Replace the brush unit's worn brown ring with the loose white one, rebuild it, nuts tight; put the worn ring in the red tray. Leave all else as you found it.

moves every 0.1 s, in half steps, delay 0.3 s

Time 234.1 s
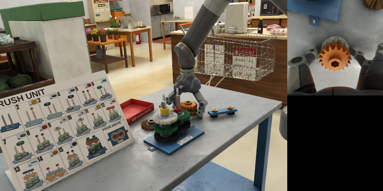C521 R540617513500600501422500563087t500444676i530625657m500554678r470622660e583478458

Rt500511500i500492506m500483499r500494505
Rt500512500i500492506r500495503
Ri500492506r500495503
Ri500492505
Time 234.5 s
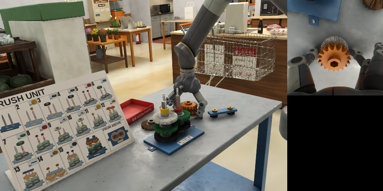C521 R540617513500600501422499563086t500442676i530619662m500551678r470615666e583478458

Rt500510500i500492505
R501500498
R501478498i500493504r500505497
R500452497
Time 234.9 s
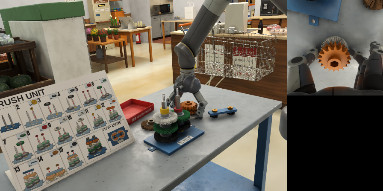C521 R540617513500600501422499563085t500443676i530609669m500551678r470604673e583478458

R498426493
R494410485
R487406474t500511499i500498501
R485408465
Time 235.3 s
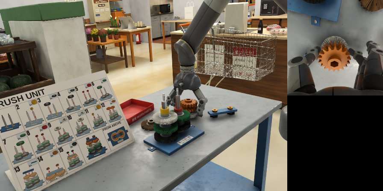C521 R540613513500600501422499563085t500443676i530601674m500551678r470605672e585475456

R483408460498500499500
R485408459
R483410458
R481414454498498499500
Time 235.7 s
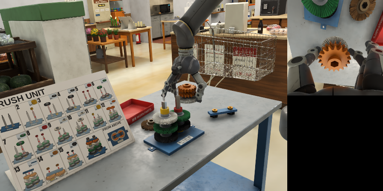C521 R538595509499600501422499563085t500443676i530599675m500551678r470608670e591466446

R476426444
R470440432
R466466421
R465488420
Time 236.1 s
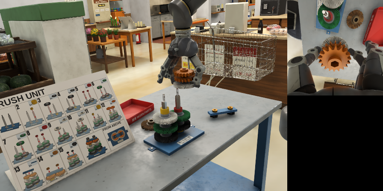C521 R534573498499600501422499562085t500444676i530599675m500551678r470608670e599460437

R474506434
R483510455
R491506477
hold
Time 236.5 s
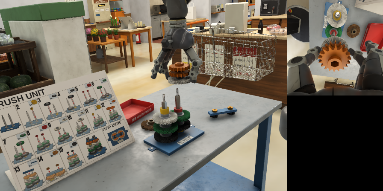C521 R529565484500600500422499562085t500444676i530599675m500551678r470608670e602457429

hold
hold
R500524500
R499546502
